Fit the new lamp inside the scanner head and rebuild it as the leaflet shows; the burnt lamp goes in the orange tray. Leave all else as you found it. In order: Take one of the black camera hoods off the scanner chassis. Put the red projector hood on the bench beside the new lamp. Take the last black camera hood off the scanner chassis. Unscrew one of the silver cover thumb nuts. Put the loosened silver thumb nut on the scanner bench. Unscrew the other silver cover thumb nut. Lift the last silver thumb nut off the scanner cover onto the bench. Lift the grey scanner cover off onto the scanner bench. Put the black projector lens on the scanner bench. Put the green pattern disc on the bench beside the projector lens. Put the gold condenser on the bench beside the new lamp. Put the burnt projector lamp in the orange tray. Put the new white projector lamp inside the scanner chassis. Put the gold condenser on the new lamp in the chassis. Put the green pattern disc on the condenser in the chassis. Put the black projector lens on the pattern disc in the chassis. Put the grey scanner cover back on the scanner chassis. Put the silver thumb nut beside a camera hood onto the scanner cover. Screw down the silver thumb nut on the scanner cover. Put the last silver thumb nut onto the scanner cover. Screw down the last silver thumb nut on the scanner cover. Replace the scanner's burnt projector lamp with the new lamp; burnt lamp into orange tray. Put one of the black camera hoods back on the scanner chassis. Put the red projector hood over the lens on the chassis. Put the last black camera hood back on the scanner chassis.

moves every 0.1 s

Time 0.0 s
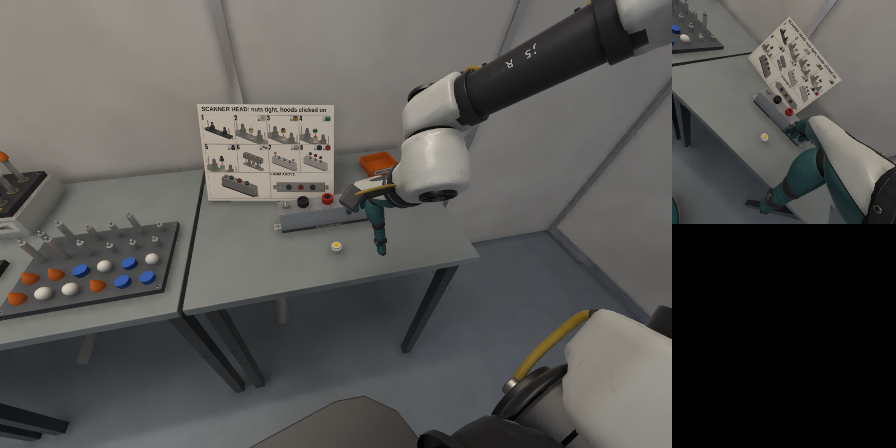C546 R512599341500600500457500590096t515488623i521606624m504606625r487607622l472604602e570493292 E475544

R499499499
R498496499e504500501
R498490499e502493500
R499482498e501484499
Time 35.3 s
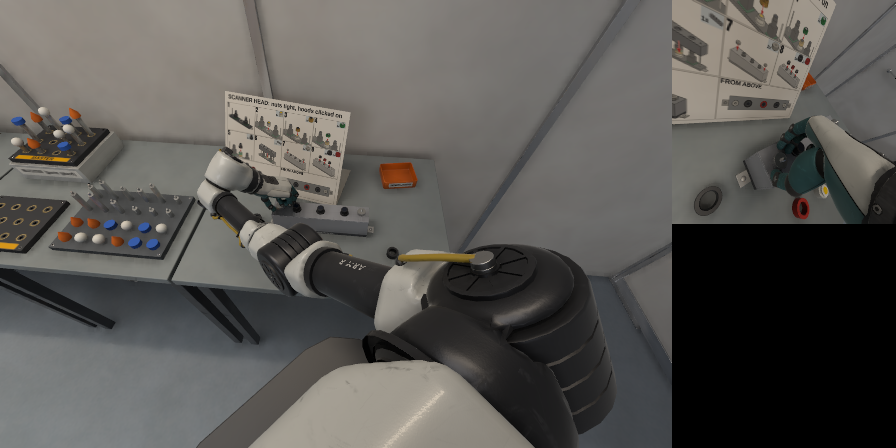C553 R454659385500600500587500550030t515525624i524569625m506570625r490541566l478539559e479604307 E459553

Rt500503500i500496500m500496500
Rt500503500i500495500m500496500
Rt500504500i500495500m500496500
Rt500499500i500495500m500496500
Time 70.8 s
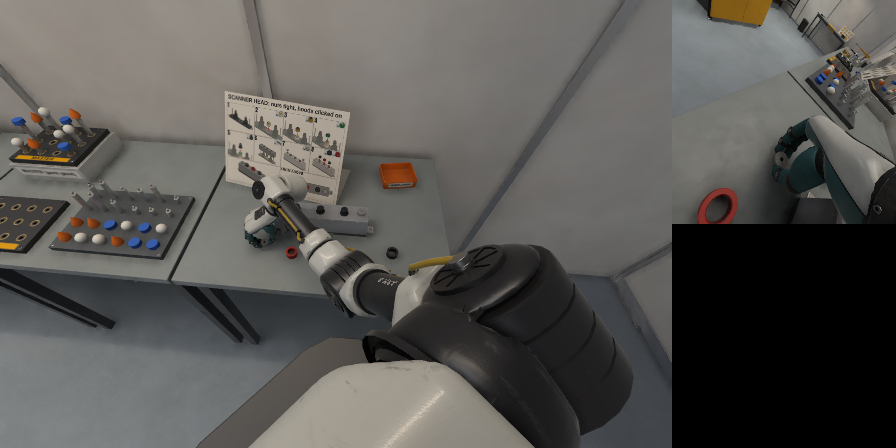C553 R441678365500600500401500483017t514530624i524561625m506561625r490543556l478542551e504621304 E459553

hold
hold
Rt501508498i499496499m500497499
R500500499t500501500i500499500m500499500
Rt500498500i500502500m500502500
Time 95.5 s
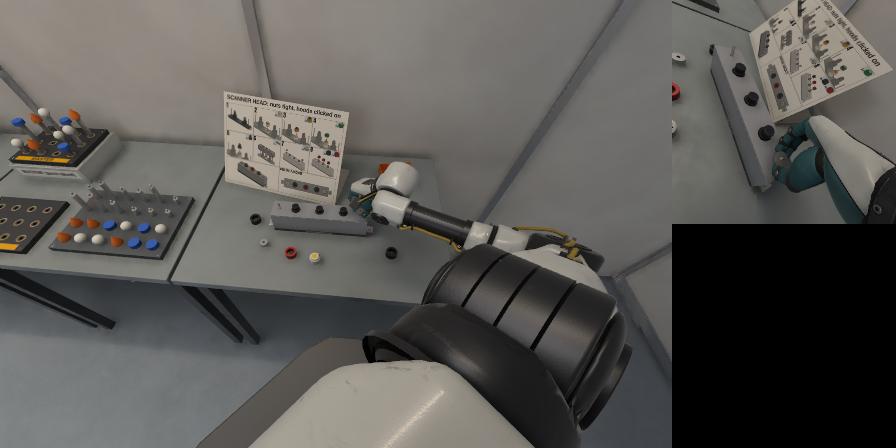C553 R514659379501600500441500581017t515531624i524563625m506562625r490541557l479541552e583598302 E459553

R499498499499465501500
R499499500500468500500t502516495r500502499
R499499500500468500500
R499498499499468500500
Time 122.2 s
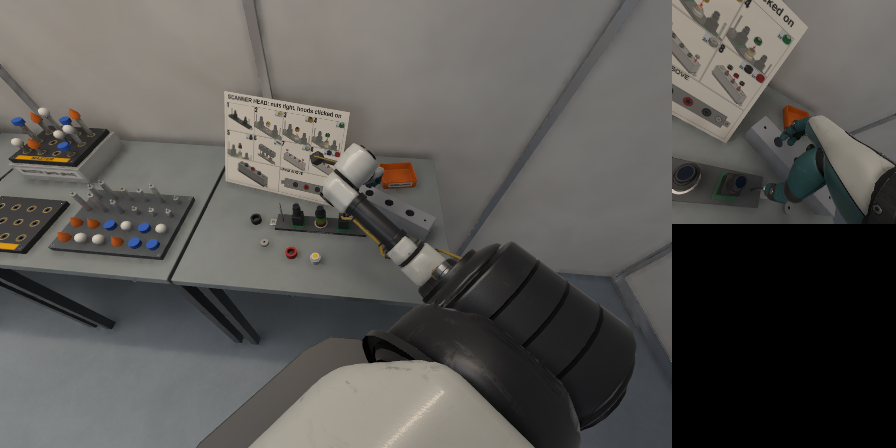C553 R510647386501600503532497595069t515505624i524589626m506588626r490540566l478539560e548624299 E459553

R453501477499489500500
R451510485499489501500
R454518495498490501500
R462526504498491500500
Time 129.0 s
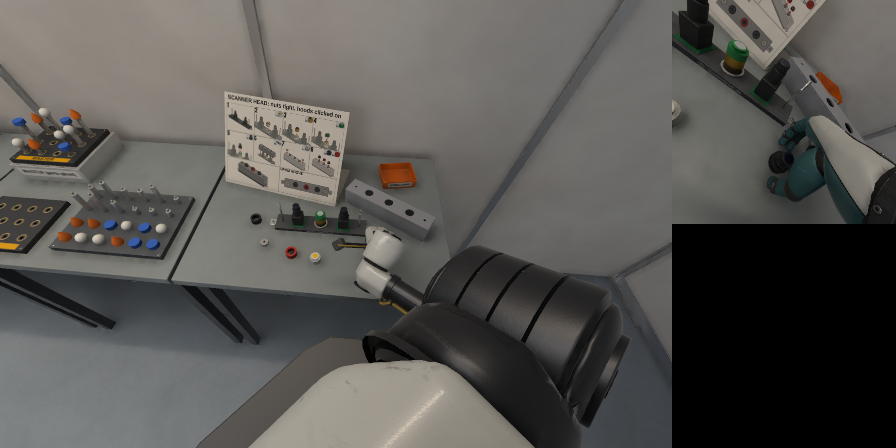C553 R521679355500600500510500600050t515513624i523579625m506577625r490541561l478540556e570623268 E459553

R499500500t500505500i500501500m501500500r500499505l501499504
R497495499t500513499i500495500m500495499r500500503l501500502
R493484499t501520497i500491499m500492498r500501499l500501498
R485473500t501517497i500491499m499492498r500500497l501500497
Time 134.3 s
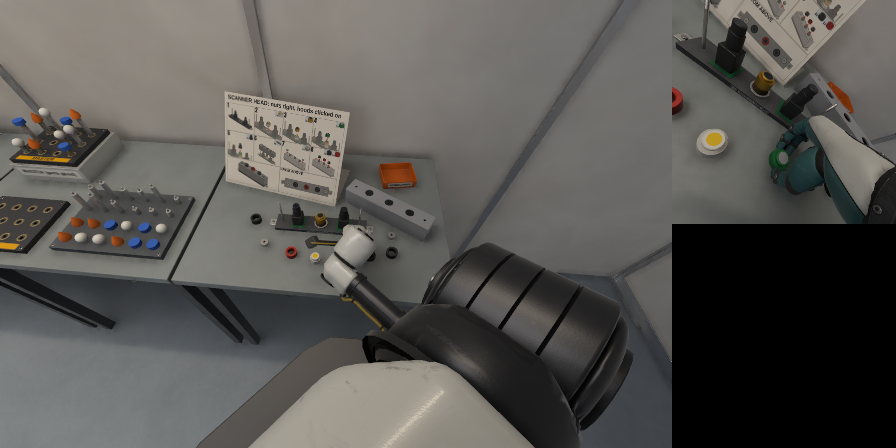C553 R506679356500600500510500600026t515527624i524568625m506567625r490543556l478542551e550632266 E459553

Rt500502500i500499501m500499500
Rt500498500i500502501m500502500
Rt500496500i500504500m500504500
Rt500492500i500508500m500508500r500499501l500499501
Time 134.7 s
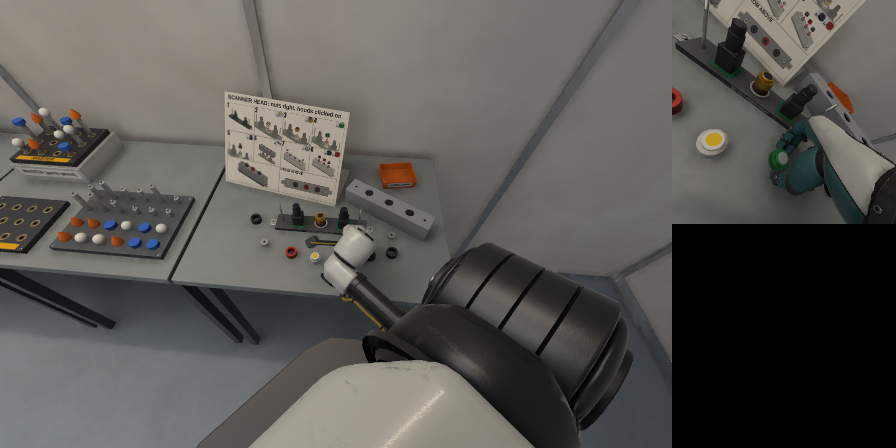C553 R506678356500600500510500600030t515524624i524570626m506569625r490543556l478542551e550632266 E459553

Rt500492500i500509500m500507500r500500503
Rt500492500i500507500m500505500r500498506l501498505
Rt500495500i500505500m500503500r500499503l501499504
Rr500497504
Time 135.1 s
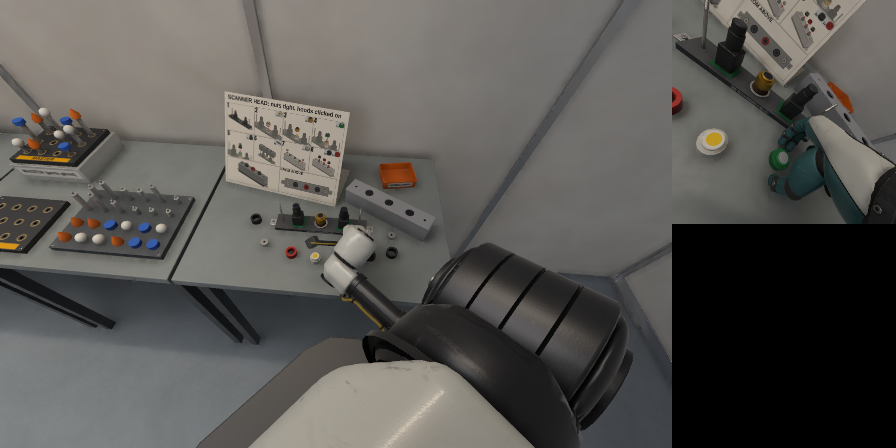C553 R506679356500600500510500600046t515516624i524579626m506576625r490541561l479540555e550632266 E459553

Rm501502500r500498504l500500502
R499493500500499500500t500502500i500500499m501500500r500499505l500499504
R498478502500497500500t500510499i499496499m500496499r500501502l500500502
R494464506500494500500t501517497i499492499m499492498r500501498l501501499
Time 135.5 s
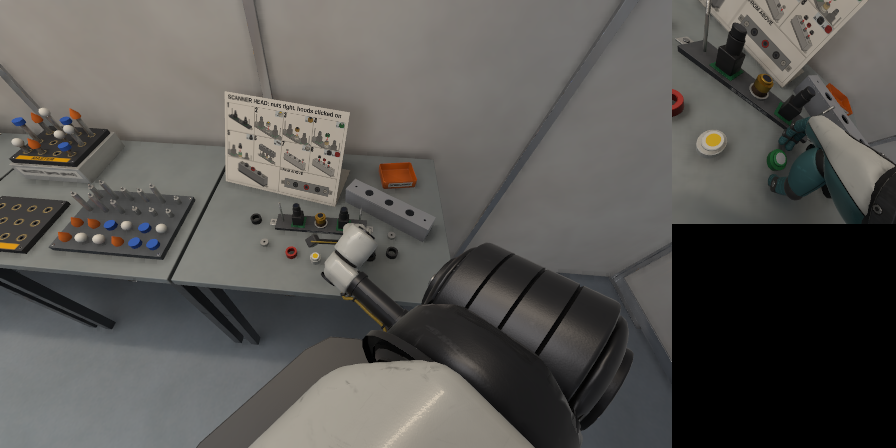C553 R506675357500600500508500600044t515518624i524578625m507576625r490540566l478539559e551632267 E459553

R487457514500490500500t500499500i500499500m499500500r500500501l501500501
R480458523500487500500i501500501m500503501l500500501
R473466531500486500500r500500502
R468477536500485500500l500500501
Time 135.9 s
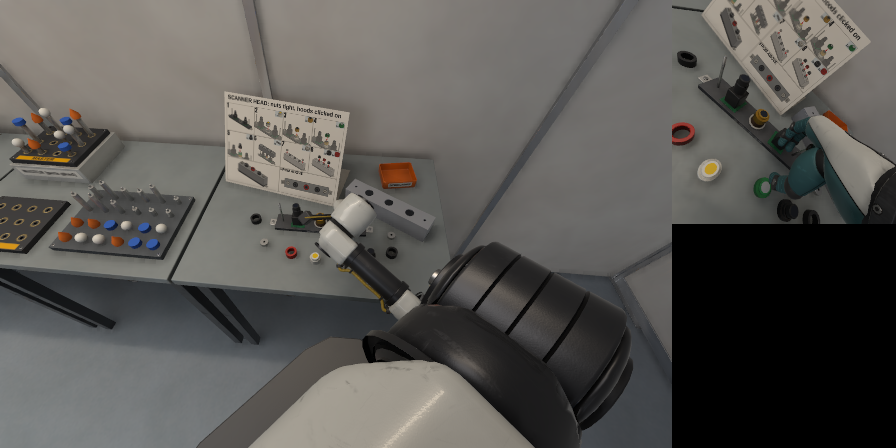C553 R498659365500600500491500600042t515519624i524576625m506575625r490540566l479540559e549631280 E459553

R466491539500486499500
R468505537500487500500
R475519528500489500500
R484527518500491500500
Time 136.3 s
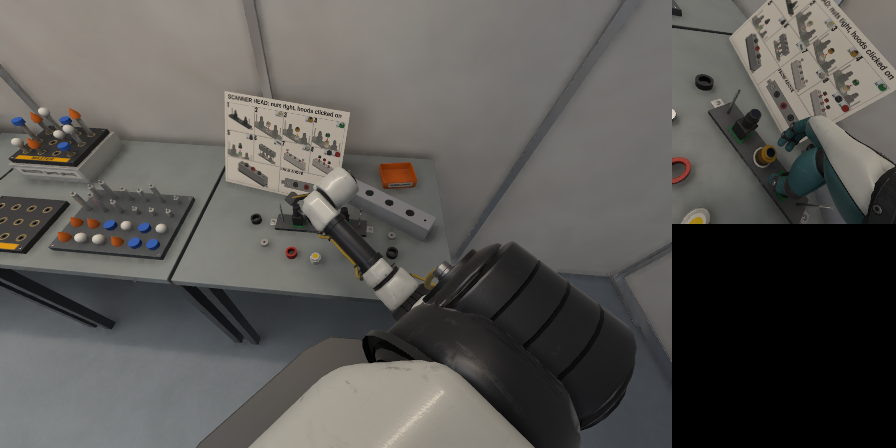C553 R486660380500600499472501596043t515518624i524575626m506576625r490540566l479539560e536630292 E459553

R493528508501494500500
R498522501
R500513498
R500504498500500501500
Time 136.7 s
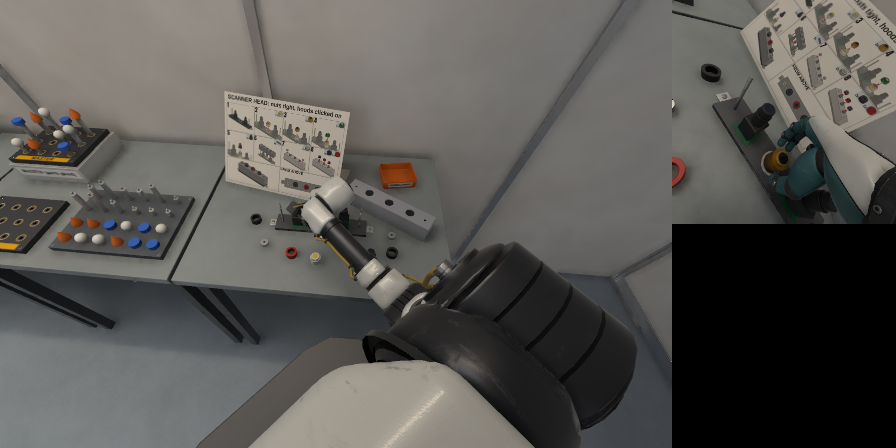C553 R484670382500600500467500594043t515518624i524575626m506576625r490540566l479539560e533630291 E459553

R500500499
hold
hold
hold
Rt500505500i500494500m500495500
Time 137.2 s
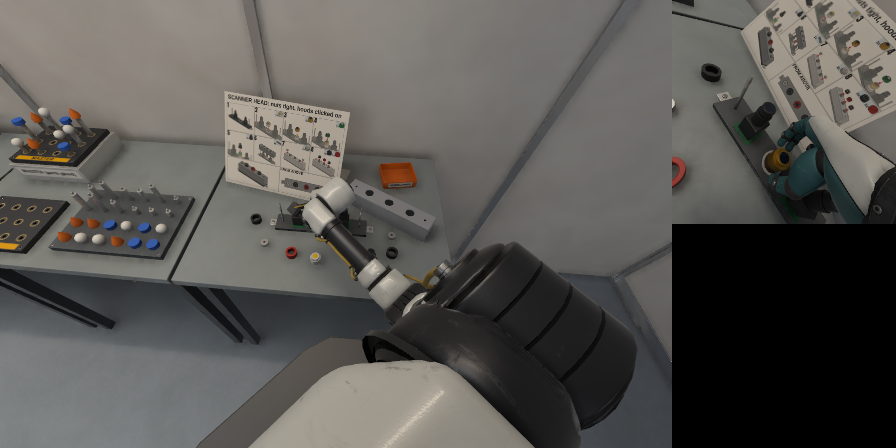C553 R484670382500600500467500594043t515518624i524575626m506576625r490540566l479539560e534630292 E459553

hold
Rt500505500i500494500m500495500
Rt500504500i500494500m500495500
Rt500504500i500494500m500495500
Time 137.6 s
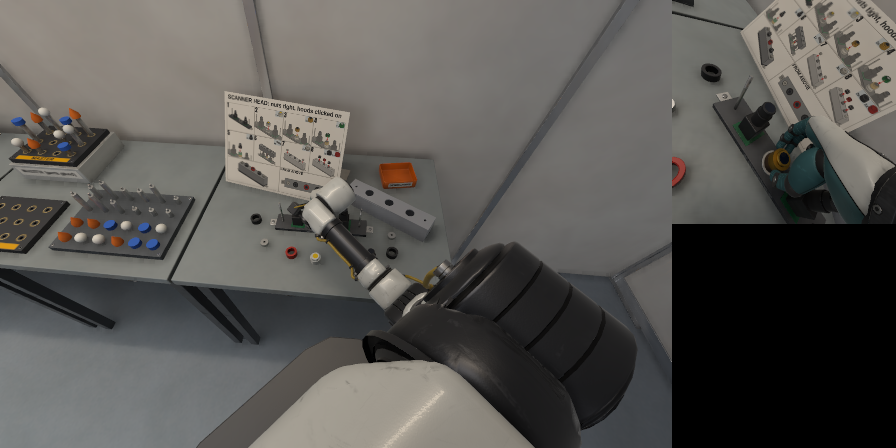C553 R484670382500600500467500594031t515523624i524568626m506569625r490540566l479539560e534630292 E459553

Rt500504500i500499500m500495500
Rt500499500m500495500
Rt500505499i499495499m500498499r500500499
Rt501511498i499492498m500496498r500500497l500500497
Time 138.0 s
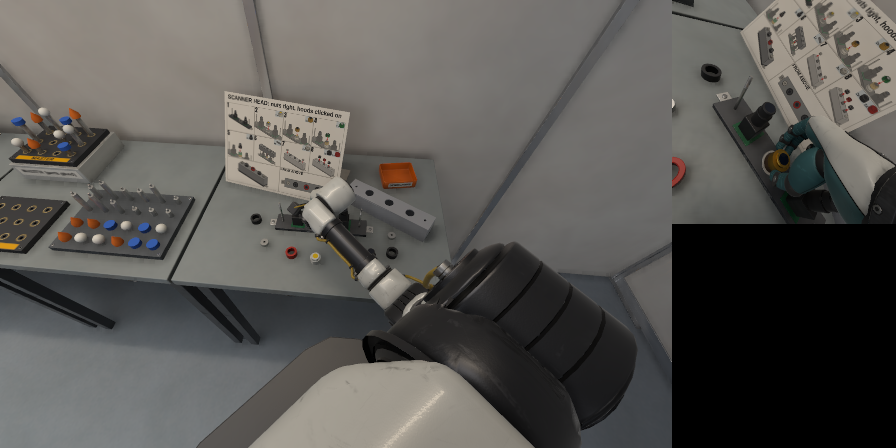C553 R484670382500600500467500594028t515523625i524567626m506566626r490540566l479539560e534630292 E459553

Rt501512497l501500497
R500497499t501513497i499493498m500496498r500500497
R500491498r500500497l501501498
R501486493r500500497l500500498
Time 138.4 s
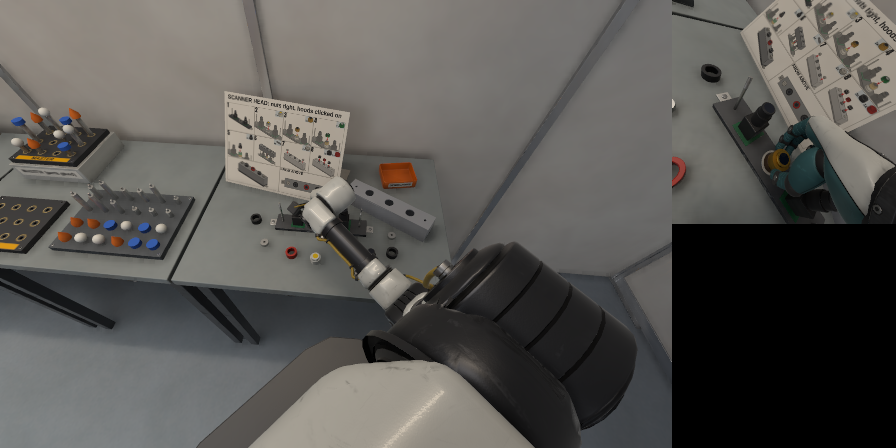C553 R484669382500600500467500594026t515525624i524566626m506566625r490540562l479540556e534630292 E459553

R503488483500498500500r500500497l500500498
R506494471500497500500r500500497l500500498
R509502461500496500500
R511509456500496500500t501513497r500501498l500501498
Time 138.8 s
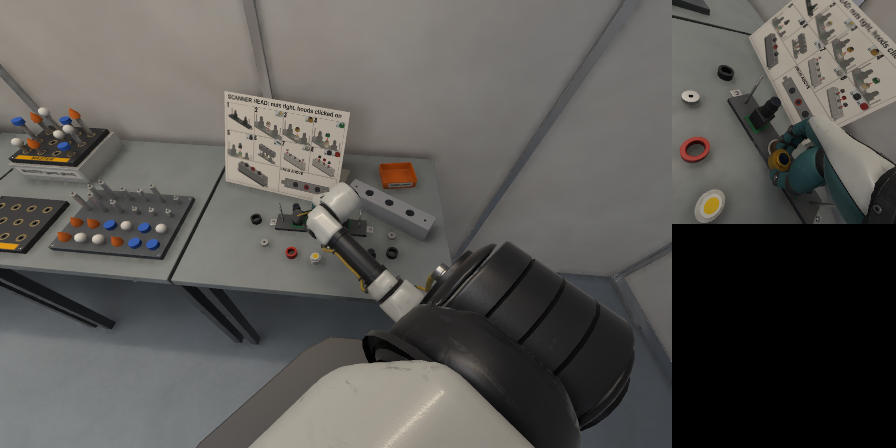C553 R487667372500600500463500593026t515525624i524566626m506566625r490540559l479540554e541632284 E459553

R510516457500496500500t501515496i498492498m500494498r500501498l500501498
R508521465500497500500
R504523479500498500500r499501499l500501499
R501519491t501514497l500501499
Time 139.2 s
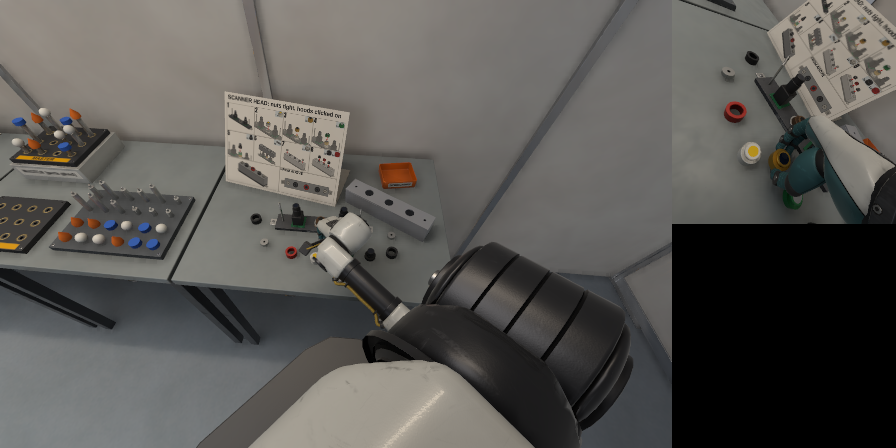C553 R490675358500600500459499591026t515525624i524566626m506566625r490541557l478541552e546633271 E459553

R500511498
R499503500r500502499
R499500500
hold
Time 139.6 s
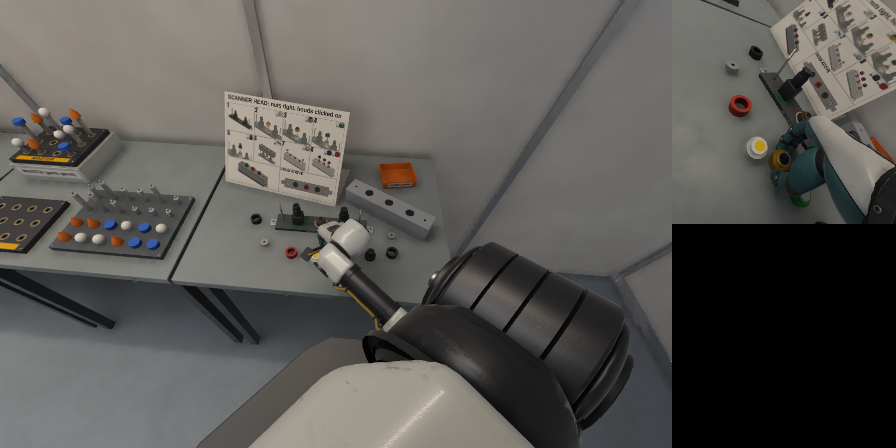C553 R490678357500600500459500591026t515525624i524566626m506566625r490543556l478542551e546633269 E459553

hold
R499500499500499499500t501509498i499495499m500497499
Rt500501500i500499500m500499500
R499500499500500500500t500498500i500502500m500502500
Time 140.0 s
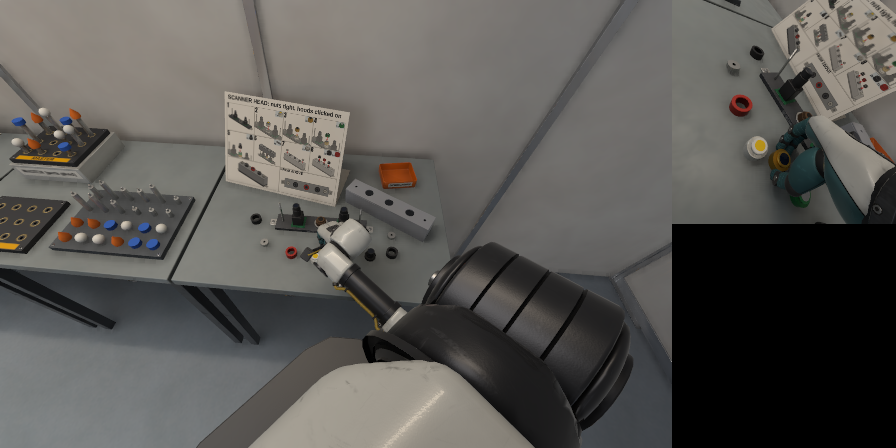C553 R490678357500600500458500591028t515524624i524566626m506567625r490543556l478542551e546633270 E459553

Rt500496500i500504500m500504500
Rt500494500i500509500m500507500r500499501l500499501
Rt500494500i500510500m500507500r500500503
Rt500494500i500509500m500504500r500499504l501498505
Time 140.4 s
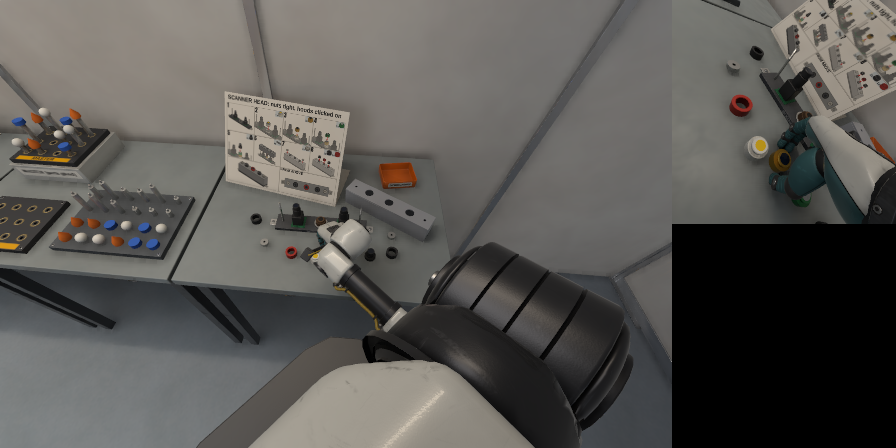C553 R490678357500600500459500591042t515518624i524574625m506574625r490542558l478541552e546633270 E459553

Ri500506499r500497504l501499503
Rr500498506l501499506
R499499500t500501500i500501500r500499506l500499505
R499492500500501500500t501506500i500498501m500498500r500500504
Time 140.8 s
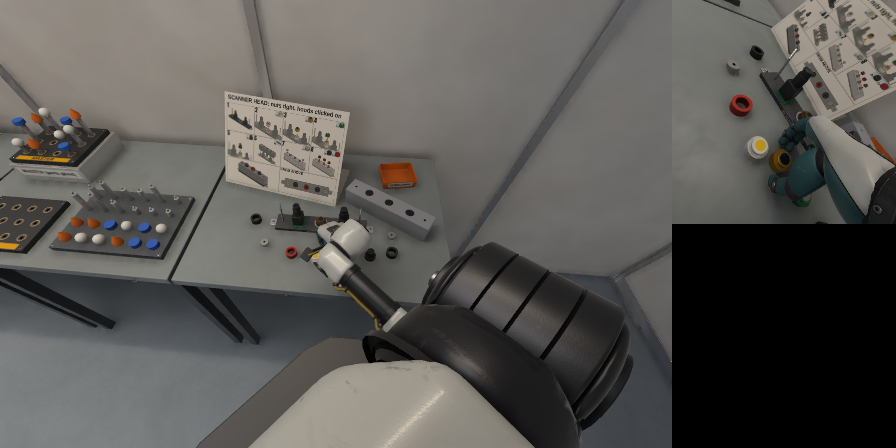C553 R491678357500600500459500591045t515516624i524579625m506574625r490540565l479539559e546633269 E459553

R499477501500504500500t501513499i500494500m500495499r500501499l500500499
R498462503500508500500t501518497i499491499m500492498r500500497l501500497
R497453508500513500500t500497500i500499500m500503500r500500501l500500501
R495454514500515499500t499491501r500500502l500500502
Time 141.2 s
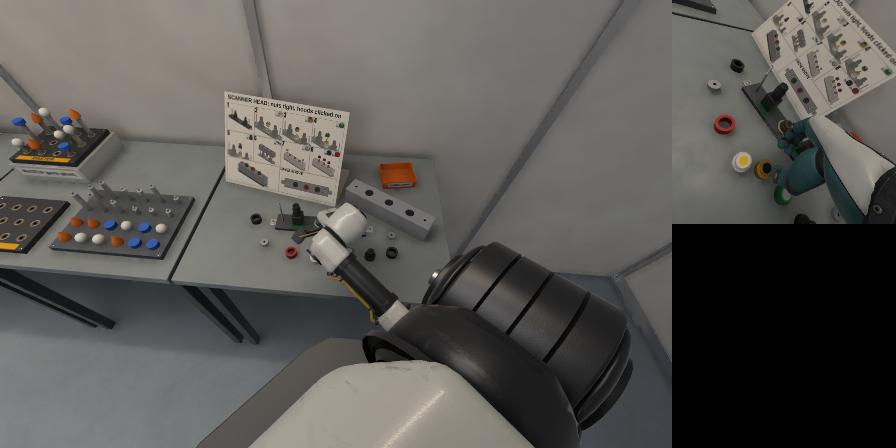C553 R490663360499600500472500596031t516526623i523573625m506572624r490540565l479539558e544633273 E459553

R493466521500515499500r500500502
R491484528500514500500
R490503536500515500500
R489518539500516500500
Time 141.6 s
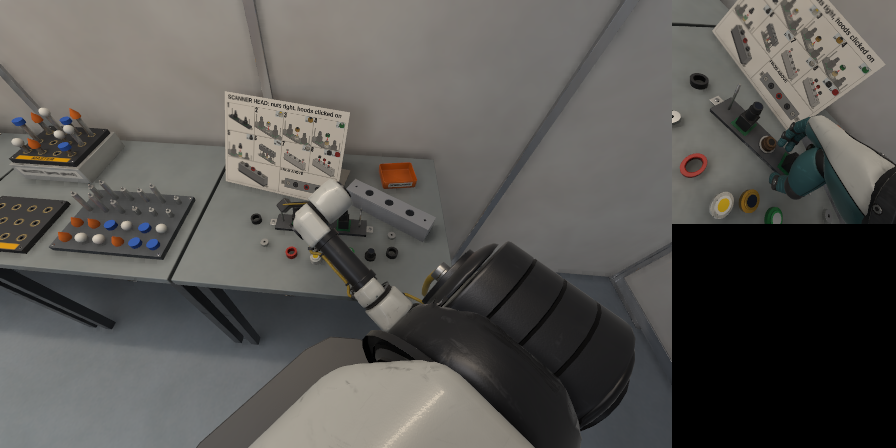C553 R487659373500600500493500600041t515519624i524575625m506575625r490540566l478539559e533633283 E459553

R490529536500516500500
R492533527501513499500
R495529515501508499500
R498521505
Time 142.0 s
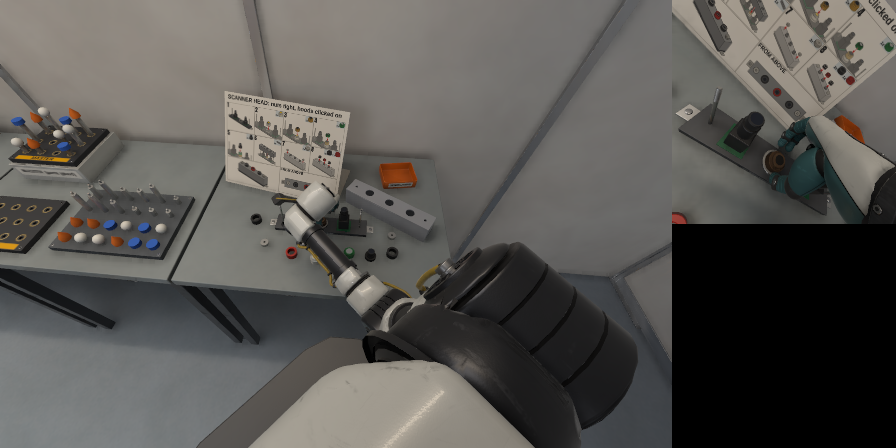C553 R484672382500600499509501600041t515519624i524575625m506575625r490540566l478539559e523631289 E459553

R500510500
R500503498
hold
R499500499
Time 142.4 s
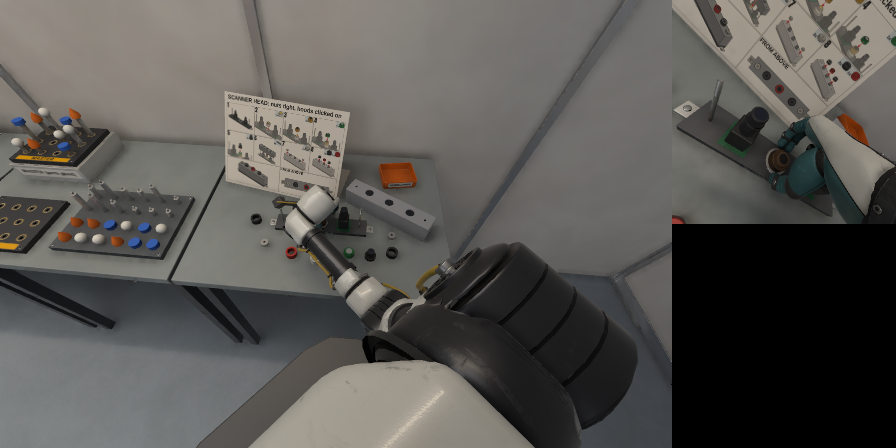C553 R484674382500600500509500600041t515519624i524575625m506575625r490540566l478539559e523632289 E459553

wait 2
R500498499
hold
Rt500505500i500495500m500496500
hold
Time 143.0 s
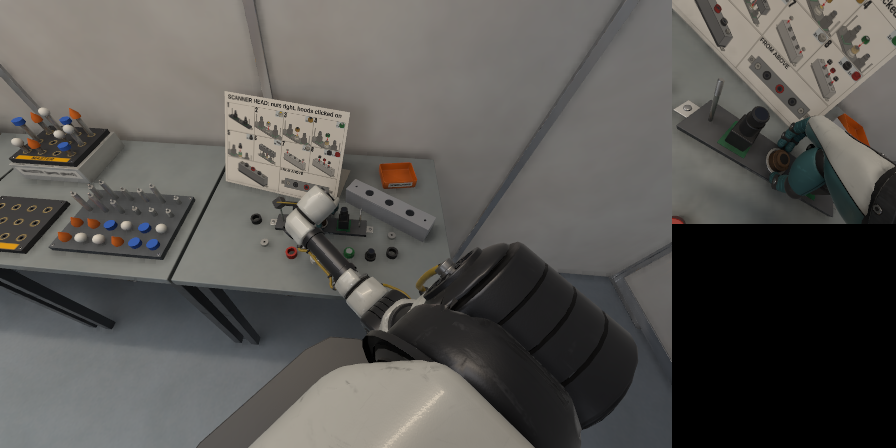C553 R484674382500600500509500600036t515522624i524572625m506573625r490540566l478539559e523632289 E459553

Rt500505500i500495500m500496500
Rt500504500i500495500m500496500
Ri500495500m500496500
Rt500499500i500495500m500496500
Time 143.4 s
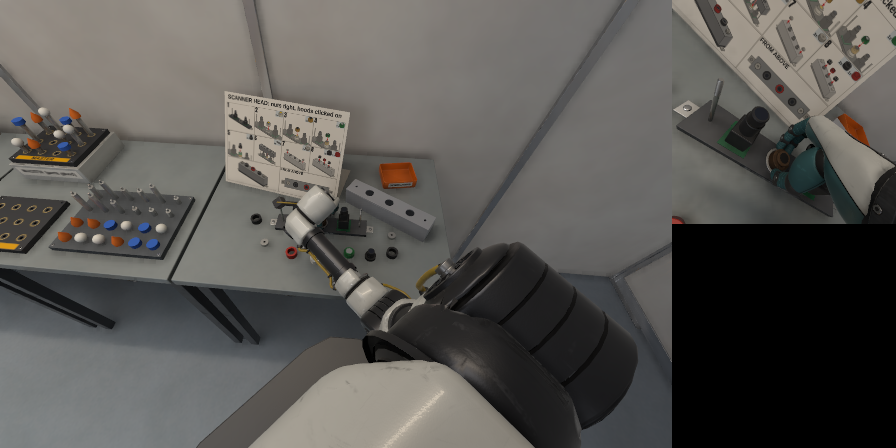C553 R484674382500600500509500600029t515525624i524568626m506569625r490540566l478539559e523632289 E459553

Rt500502500i500499500m500499500
Rt501510498i499497499m500497499r500500498l501500499
Rt502517496i499494498m500495498r500500497l501500497
Rt502517495i499492497m500493497r500500497
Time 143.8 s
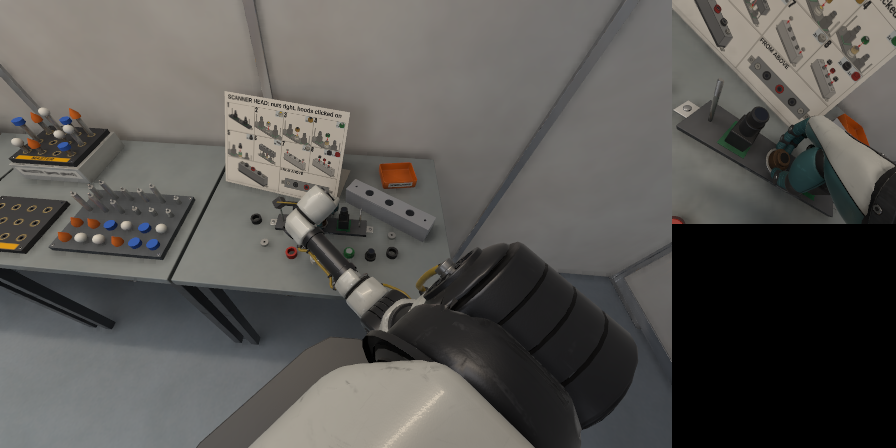C553 R484674382500600500509500600026t515527624i524567625m506569625r490540564l479539557e523632289 E459553

R500495499t502517496i499490498m500491497r500500497l501500497
R500486500500501500500t502516496r500500497
R503474503500503500500i498490498r500500497l500500498
R510462508500505500500r500500497l500500498
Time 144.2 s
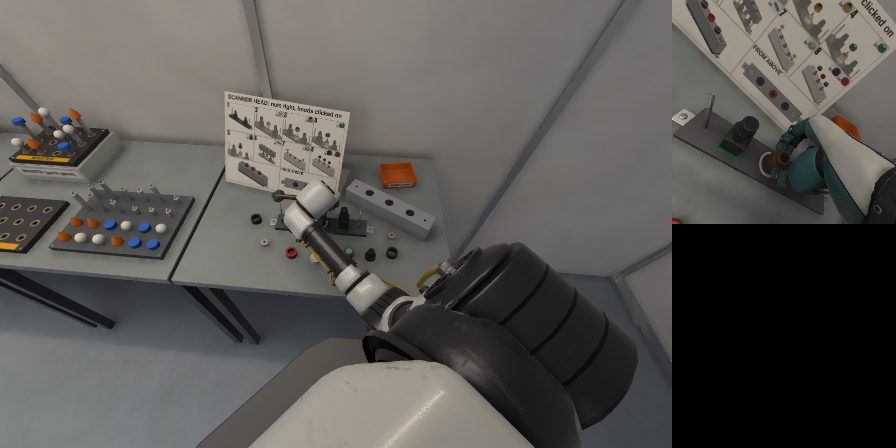C553 R485667383500600500512500599025t515527624i524567626m506567625r490540560l479539555e523631290 E459553

R519457514500506500500t501512497i499492498m500496499l500500498
R527460521500507500500t501513497m500495499r500501498l500501498
R533464526500508500500
R537471529500509500500r499501498l500501499
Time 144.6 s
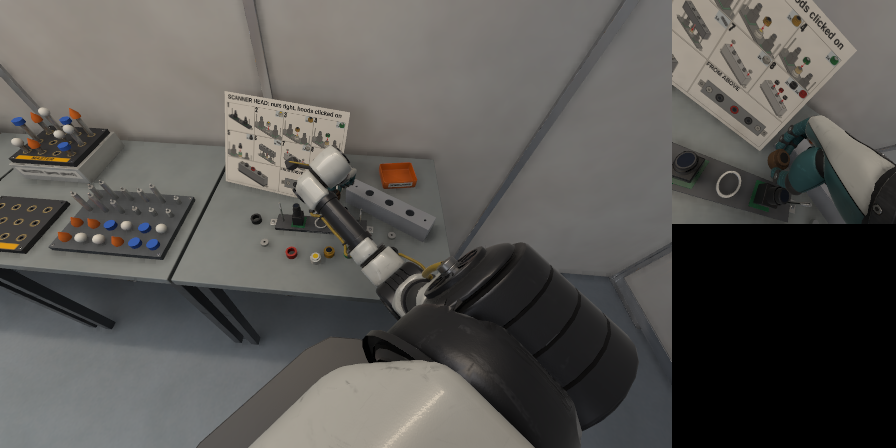C553 R497652393500600500522500597025t515527624i524567626m507567625r490541558l479540552e530627301 E459553

R538475530500509500500r499501499l500501499
R540479531500509499500
R541481531500510499500r500501499l500501499
R541484531501510500500
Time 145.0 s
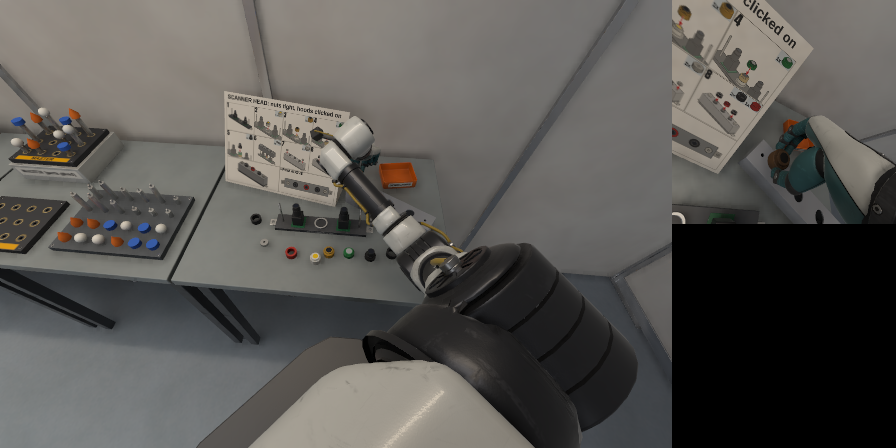C553 R514644406500600499536501593025t515527624i524567626m507567625r490542556l478541551e540618312 E459553

R542485532501510500500m499494498r500502499
R542488533500509500500t502515496i498491497
R542489533500509500500t502516495i498490497m500493497
R542491532501509500500
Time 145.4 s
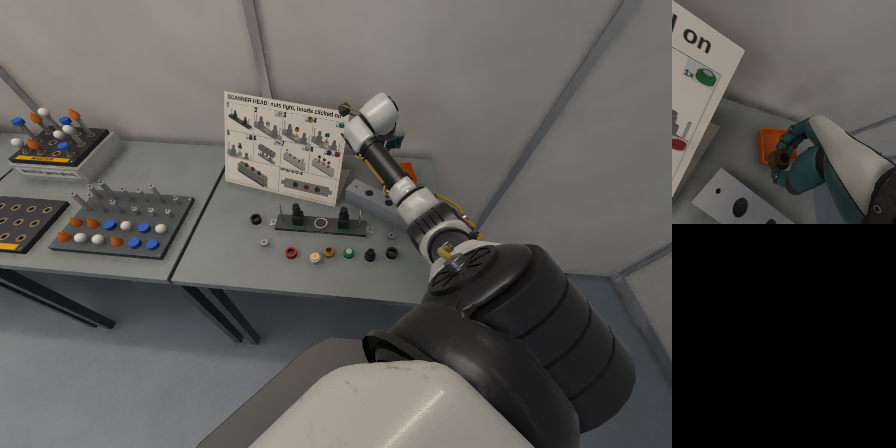C553 R532640421499600499548501588025t515527624i524567626m506567625r490543556l478542551e544608322 E459553

R541492532501508499500
R541494531501507499500
R536496528501506499500
R527501520501505499500
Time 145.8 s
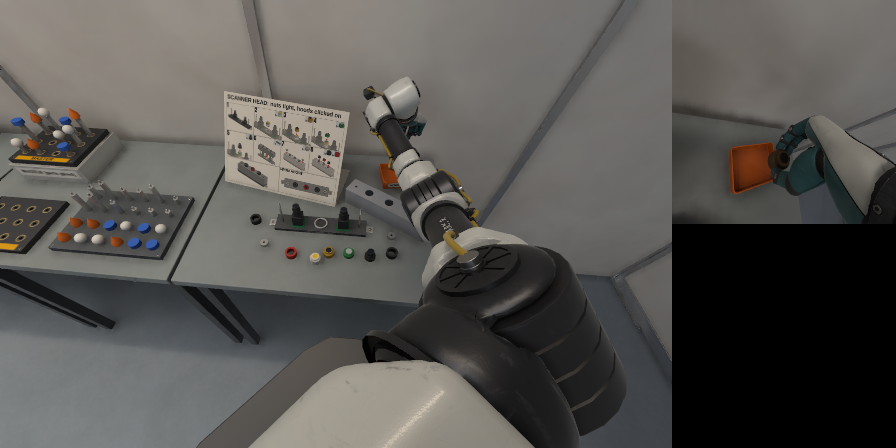C553 R548639434499600499557501582025t515527624i524567626m506567625r490543556l478542551e540597331 E459553

R516504511
hold
R501499499
hold
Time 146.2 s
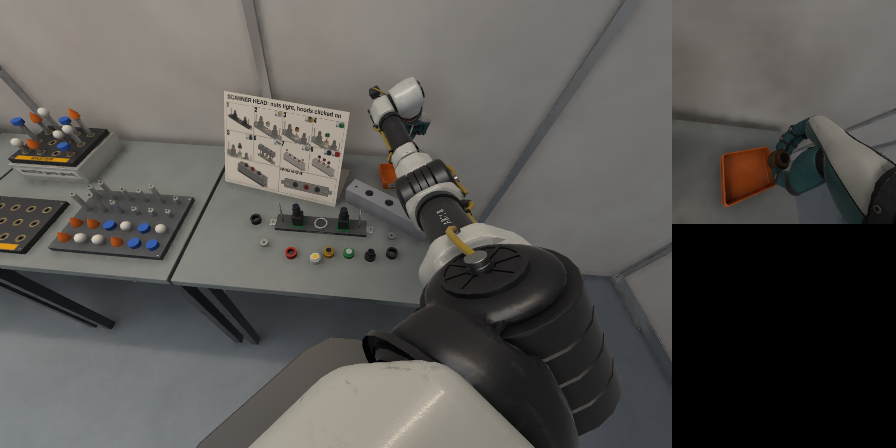C553 R551640436500600500558500582025t515527624i524567626m506567625r490543556l478542551e537593334 E459553

hold
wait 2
R499498497
R499497496
hold
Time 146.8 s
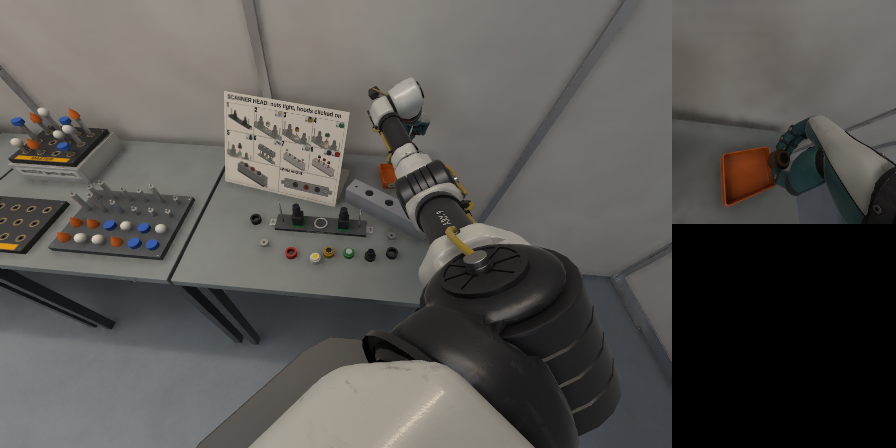C553 R551640436500600500558500582025t515527624i524567626m506567625r490543556l478542551e537594334 E459553

Rt500516496
hold
hold
R500500498t501513497i499493498m500496499e498500502
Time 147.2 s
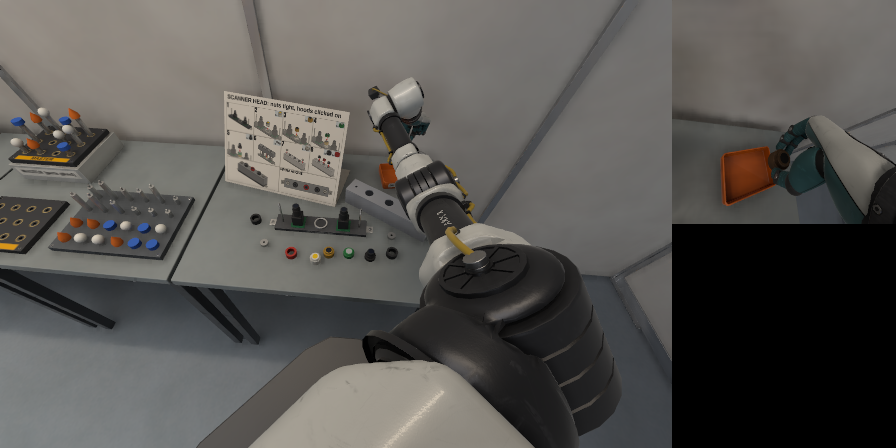C553 R551640436500600500558500582025t514527624i524566625m506567625r490543556l478542551e537594334 E459553

R500507498t501511497m500497499e499507502
R499516497e499516502
R499523497e499521502
R500523498e498521502
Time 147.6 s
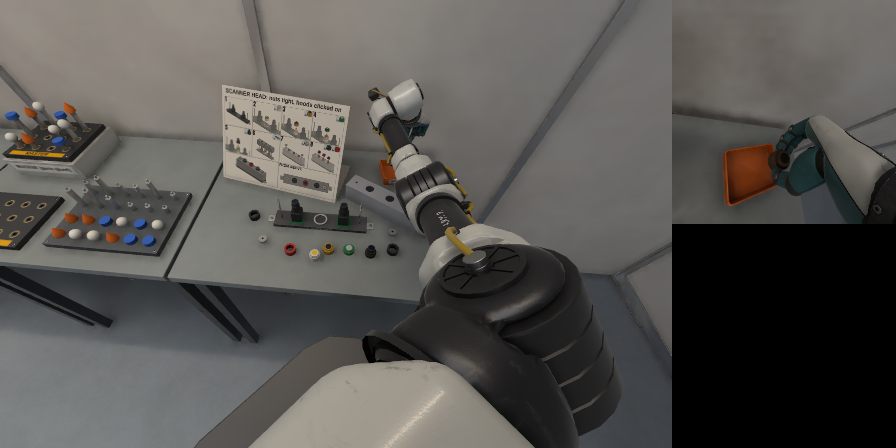C553 R551642436500600500558500582026t514526624i524567625m506567625r490543556l478542551e537594334 E459553

R500519498e499520502
R500516498e500519502
R500517497e500520502
R500516498e501519502
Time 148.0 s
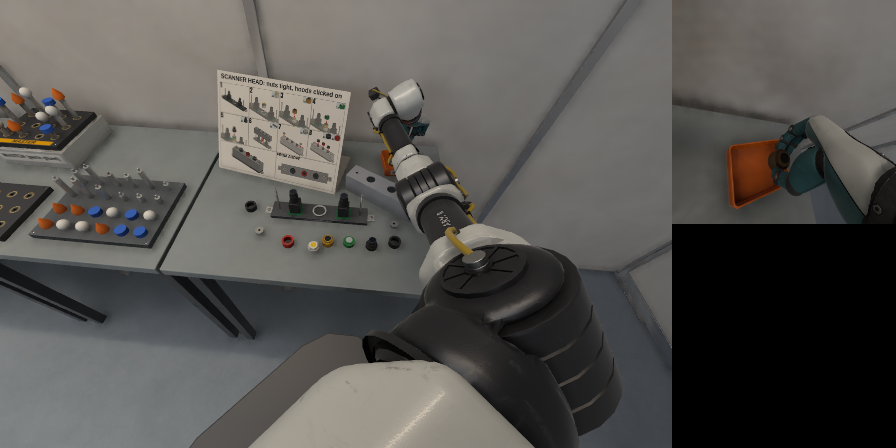C554 R552642435500600500558500582026t514526624i524567625m506567625r490543556l478542551e538595333 E459553

R500516498e501520502
R500516498e502521502
R500513498t502512497m500495498e503521502
R500507498e504518502
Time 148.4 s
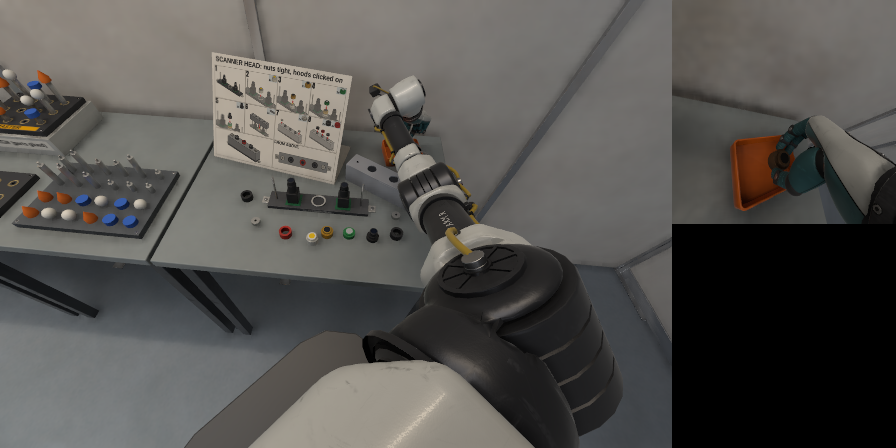C554 R554641433500600500558500582025t515526624i524567625m506567625r490543556l478542551e541595331 E459553

Rt502513497
hold
hold
hold
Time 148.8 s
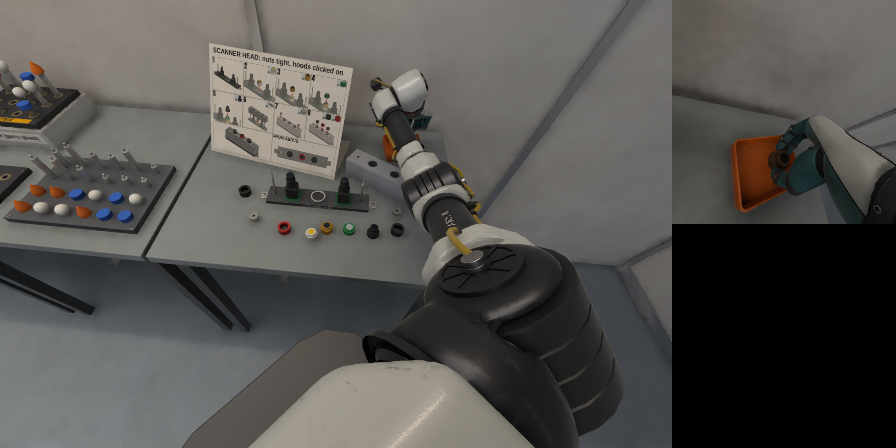C555 R554639433500600500558500582025t515526624i524567625m507567624r490543556l478542551e542595331 E459553

hold
R497507498500492501500
R494515498500484501500
R496517498500487500500
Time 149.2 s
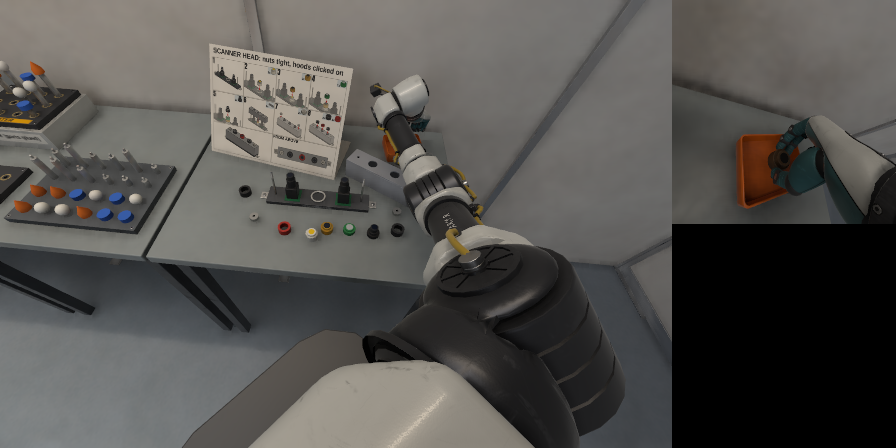C555 R553643433499600500548501587025t515526624i524567625m507567624r490543556l478542551e544596330 E459553

R499515498500494500500t501515496i499491497m499494498
R499514498501498500500t501516496
R499512498501499500500
R499507497
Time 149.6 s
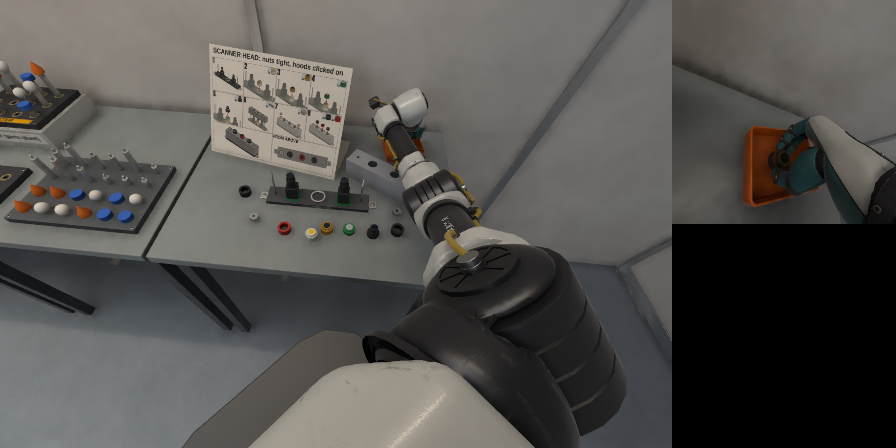C555 R552649433500600500543500590025t515527624i524566625m506567624r490543556l478542551e543598329 E459553

R500502498
Rt501513497i499492498m500496499
Rt501511497i499493498
hold
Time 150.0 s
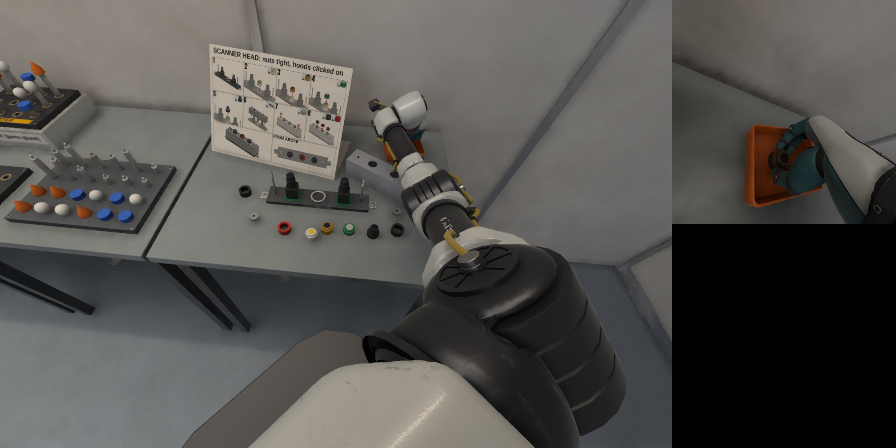C555 R553650433500600500543500590025t515526624i524566625m506567624r490543556l478542551e543598329 E459553

hold
Rt501511498m501497499
Rt501509498i499495499
Rt500503500i500498500m500499500
Rt500499500i500501500m499501500
Rt500497500i500503500m499503500
Rt500497500i500503500m500503500
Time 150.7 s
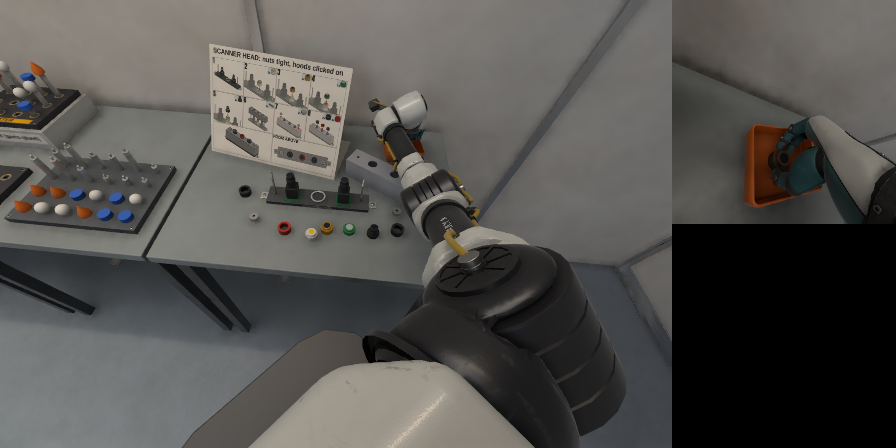C555 R553650433500600500543500590029t515524624i525568625m505568625r490543556l478542551e543598329 E459553

hold
Ri500502500m500502500r500499502l500499501
Rt500499500i499502500m500502500r500500504l501498505
Rr500499504l500499504
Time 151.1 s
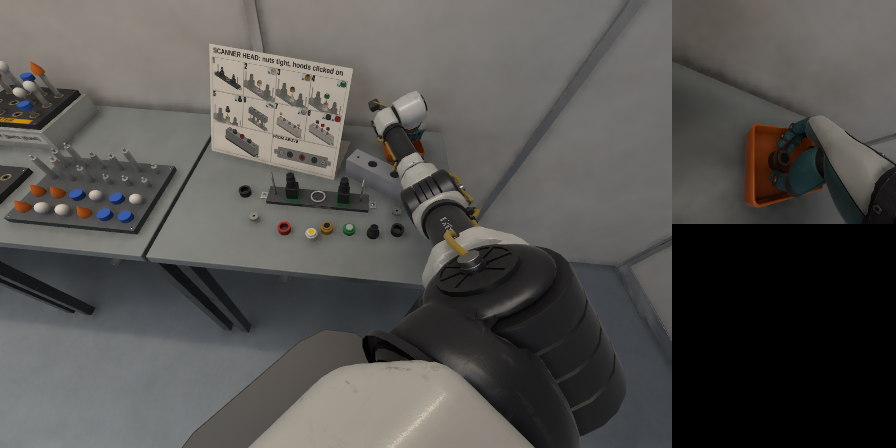C555 R552651433500600500543500590034t515522624i524572625m506572625r490543559l478540554e543598329 E459553

Rr500498506l500499503
R500494498r500498505l500500502
R500484498m501500501r500499504
R500473498l501500502
